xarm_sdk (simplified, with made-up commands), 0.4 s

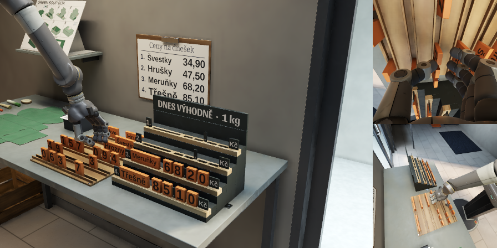R 546 3 947, 21 -12 -97, 95 26 17, 20, tips 0 -7 173, 30 39 178, 0 37 178, -30 37 178. Camera -56 -1275 1517, 61 71 -34, 76 -65 0
arm.set_servo_cartesian([546.3, 2.8, 946.8, 170.1, 9.7, 103.8])
arm.set_gripper_position(111)
arm.move_thumb(0.0, -6.6, 172.7)
arm.move_index(30.3, 38.8, 177.8)
arm.move_middle(0.0, 36.5, 178.0)
arm.move_ring(-30.3, 37.2, 178.5)

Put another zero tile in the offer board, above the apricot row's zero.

arm.set_servo_cartesian([546.8, 2.1, 922.0, 170.0, 10.2, 103.8])
arm.move_thumb(0.0, -6.7, 172.6)
arm.move_index(30.3, 38.3, 178.4)
arm.move_middle(0.0, 36.6, 177.9)
arm.move_ring(-30.3, 36.9, 178.4)
